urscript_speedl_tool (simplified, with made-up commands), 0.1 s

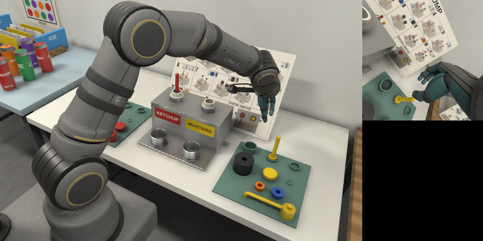R 260 460 644, 17 98 -10, 48 1 88, 26, tips 12 20 104, 20 59 105, 5 59 105. Base. Camera 616, 1 60 80, 100 -2 0

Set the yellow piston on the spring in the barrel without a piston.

speedl(in_tool([-0.093, 0.004, 0.081, -0.02, 0.42, 0.05]), a=5)
rq_move(172)
set_thumb([0.000, 0.000, 0.000])
set_index([0.000, 0.000, 0.000])
set_middle([0.000, 0.000, 0.000])
set_base([0.000, 0.000, 0.00])
